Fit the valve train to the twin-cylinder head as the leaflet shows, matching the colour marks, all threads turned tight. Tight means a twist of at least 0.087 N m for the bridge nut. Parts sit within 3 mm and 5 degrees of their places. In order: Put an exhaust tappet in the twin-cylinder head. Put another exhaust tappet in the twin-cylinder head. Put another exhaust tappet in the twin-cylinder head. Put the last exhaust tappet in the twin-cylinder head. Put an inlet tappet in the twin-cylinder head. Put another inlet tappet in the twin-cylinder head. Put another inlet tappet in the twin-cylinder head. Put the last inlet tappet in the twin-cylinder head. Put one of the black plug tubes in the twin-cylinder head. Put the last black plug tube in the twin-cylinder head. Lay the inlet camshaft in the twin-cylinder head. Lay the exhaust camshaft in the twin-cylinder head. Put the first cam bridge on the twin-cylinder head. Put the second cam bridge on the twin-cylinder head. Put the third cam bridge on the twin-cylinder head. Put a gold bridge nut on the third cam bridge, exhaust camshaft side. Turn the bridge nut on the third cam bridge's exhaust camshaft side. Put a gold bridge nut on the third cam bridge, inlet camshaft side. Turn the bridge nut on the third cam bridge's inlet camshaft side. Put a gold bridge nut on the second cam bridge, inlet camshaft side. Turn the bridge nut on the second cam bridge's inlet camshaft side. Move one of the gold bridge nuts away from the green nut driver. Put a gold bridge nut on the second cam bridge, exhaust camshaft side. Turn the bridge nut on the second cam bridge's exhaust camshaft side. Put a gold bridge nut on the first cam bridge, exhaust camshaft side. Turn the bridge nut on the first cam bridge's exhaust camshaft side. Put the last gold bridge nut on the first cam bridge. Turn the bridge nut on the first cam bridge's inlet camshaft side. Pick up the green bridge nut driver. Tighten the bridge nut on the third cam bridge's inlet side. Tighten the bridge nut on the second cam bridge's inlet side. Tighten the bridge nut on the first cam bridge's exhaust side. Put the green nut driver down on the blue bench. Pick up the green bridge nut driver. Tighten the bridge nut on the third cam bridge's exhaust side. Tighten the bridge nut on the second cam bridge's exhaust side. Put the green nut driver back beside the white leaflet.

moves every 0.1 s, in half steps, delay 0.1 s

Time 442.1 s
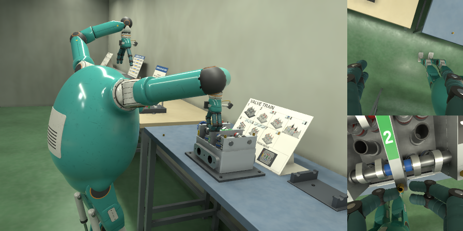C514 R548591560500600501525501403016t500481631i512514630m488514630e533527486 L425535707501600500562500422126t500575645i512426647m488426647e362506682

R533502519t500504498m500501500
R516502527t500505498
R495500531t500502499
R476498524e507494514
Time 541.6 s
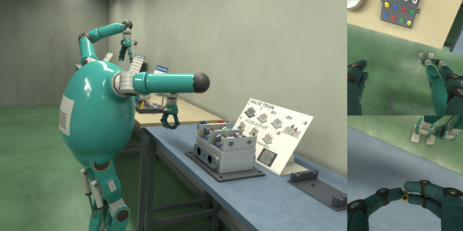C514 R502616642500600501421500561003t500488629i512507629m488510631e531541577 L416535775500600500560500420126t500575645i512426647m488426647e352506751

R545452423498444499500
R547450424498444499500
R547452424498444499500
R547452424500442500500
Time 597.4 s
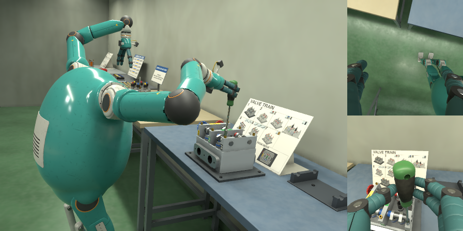C514 R559543538574538556560502420025t500479644i512522646m488520646e508539434 L430535681500600500557500418126t500575645i512426647m488426647e365506660

R499492502
R499490502
R500492500
hold
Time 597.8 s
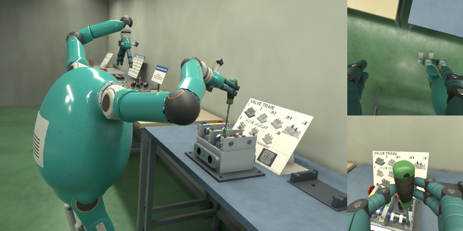C514 R559541539573538557561501420025t500478645i512522646m488520646e508540434 L430535682500600500557500418126t500575645i512426647m488426647e365506660

hold
R502492501500488500500
R503484503497476501500
R503488503497466501500
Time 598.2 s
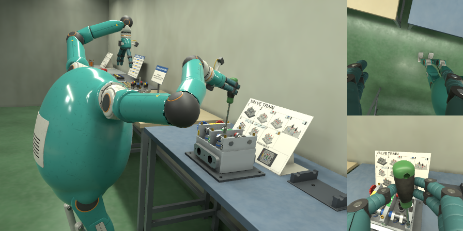C514 R559540539570538561565501424025t500478645i512522646m488520646e508541434 L430535682500600500557500418126t500575645i512426647m488426647e365506660

R502492505499454502500
R502496505499446502500
R504494506497440501500
R504496506497438501500
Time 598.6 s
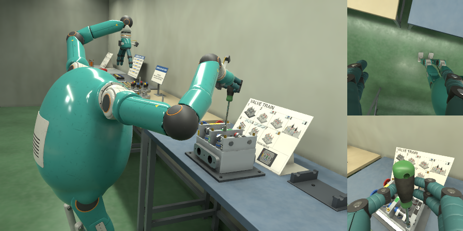C514 R559538540544540580588501452025t500478645i512521646m488520646e508549433 L430535681500600500557500418126t500575645i512426647m488426647e365506660

R502496507498438499500
R500498506498438499500e538500534
R498498506498438499500
R497500503498440499500
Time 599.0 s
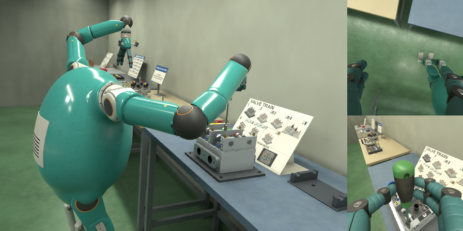C514 R559538542503542591600501496025t500478645i512521646m488520646e514550438 L430535682500600500557500418126t500575645i512426647m488426647e365506660

R497500503498442499500
R496502505498444499500
R496504505499450497500
R495504502499460497500t500527488m500478490
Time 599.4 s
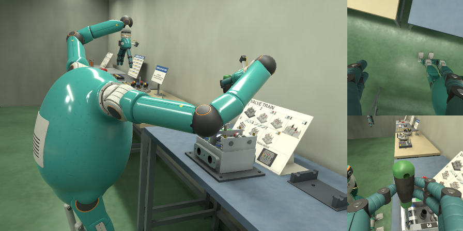C514 R557539543464543583592501539025t500478645i512521646m488520646e527552452 L430535682500600500557500418126t500575645i512426647m488426647e365506660

R496502500498472499500
R497500501500484500500
hold
hold
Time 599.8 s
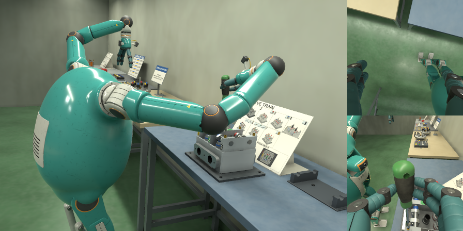C514 R556539543450543575583500555025t500478645i512521646m488520645e533554463 L430535682500600500557500418126t500575645i512426647m488426647e365506660

hold
R499510497
R500518496
R499518497
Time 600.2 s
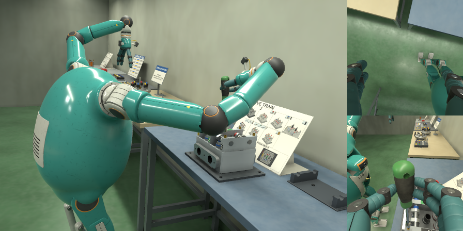C514 R556541543450543575583500555025t500478645i512521646m488520645e533554463 L430535682500600500557500418126t500575645i512426647m488426647e365506660

R498514499
hold
hold
hold
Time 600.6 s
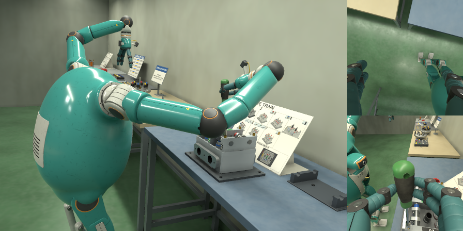C514 R556543543450543575584500555025t500478645i512521646m488520645e532556461 L430535682500600500557500418126t500575645i512426647m488426647e365506660

R503500499
R504500500
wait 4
R500502500
R500504500
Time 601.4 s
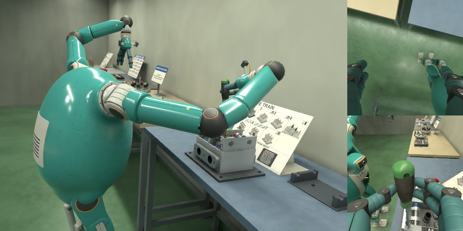C514 R556543543450543575584500555025t500478645i512521646m488520645e533556462 L430535682500600500557500418126t500575645i512426647m488426647e365506660

R501504498
hold
R501502496
R503502497
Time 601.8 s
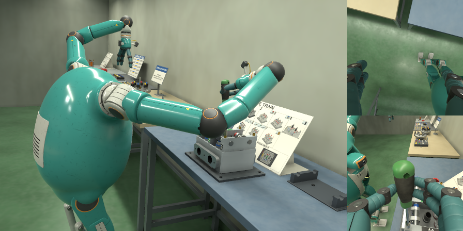C514 R556543542450543575584500555025t500478645i512521646m488520645e532556462 L430535682500600500557500418126t500575645i512426647m488426647e365506660

R504502495
R505502493
R505500493
R505500493498504499500
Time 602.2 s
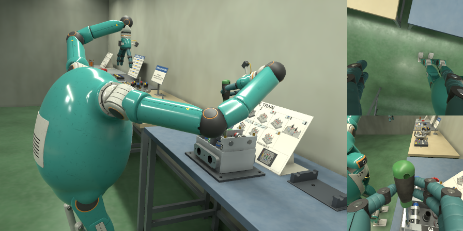C514 R557543541450543575584500555025t500478645i512521646m488520645e532556462 L430535682500600500557500418126t500575645i512426647m488426647e365506660

R504500495498514499500
R501502496500522500500
R499500497500530500500
R500500500500534500500
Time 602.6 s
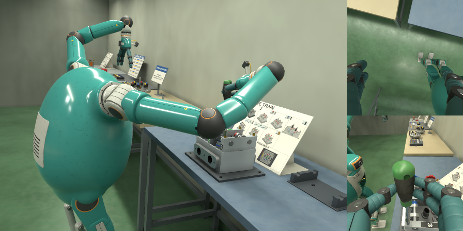C514 R558543541457543580588501547025t500478645i512521646m488520645e530555457 L430535682500600500557500418126t500575645i512426647m488426647e365506660

R500500500500534500500
R500498500498534499500
R500500500498536499500
R500500500501536498500
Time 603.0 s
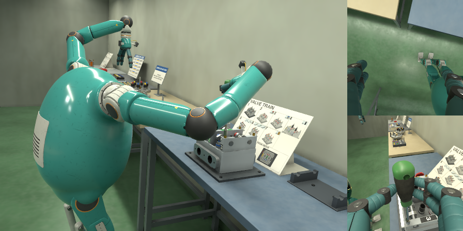C514 R559543541479543588597501522025t500478645i512521646m488520646e521552445 L430535682500600500557500418126t500575645i512426647m488426647e365506660

R500500500500534500500
R500500500500534500500
R499500502500534500500
R500500500498534499500
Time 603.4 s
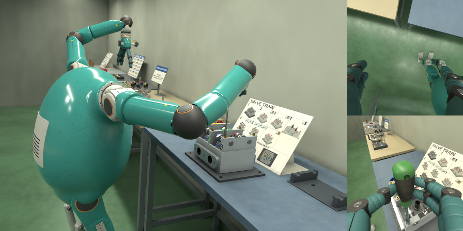C514 R559543540504543590600501495025t500478645i512521646m488520645e513550437 L430535682500600500557500418126t500575645i512426647m488426647e365506660

R500500500498534499500
R500500500500534500500
R500502500500534500500
R500502500500536500500
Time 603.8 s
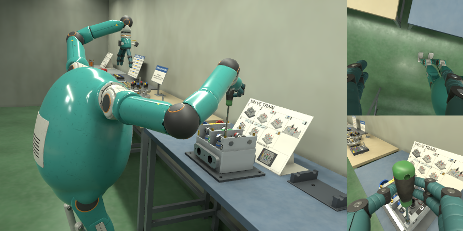C514 R560543540527543586595501470025t500479645i512522646m488520646e508548433 L430535682500600500557500418126t500575645i512426647m488426647e365506660

R502502501498536499500
R500500500500496500500i500477491m500478491
hold
hold
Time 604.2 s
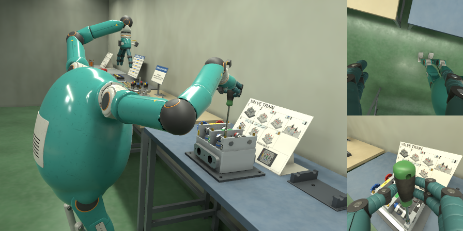C514 R560543540539543581590500457025t500479644i512522647m488520646e506546432 L430535682500600500557500418126t500575645i512426647m488426647e365506660

hold
hold
R500500500500518500500
R500500500500532500500
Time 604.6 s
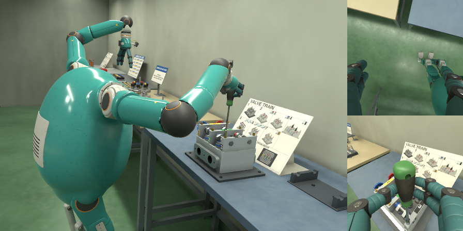C514 R560543540536543583592501460025t500479644i512522647m488520646e506547432 L430535682500600500557500418126t500575645i512426647m488426647e365506660

R500500500500524500500
Rt500524490i500475490m500476490
hold
hold
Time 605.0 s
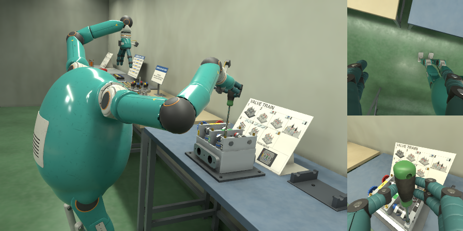C514 R560543540548543577585501447025t500480644i512523647m488521646e505545431 L430535682500600500557500418126t500575645i512426647m488426647e365506660

R499500497500498500500
R496500494503492497500
R495500490506490496500
R494500489505488498500
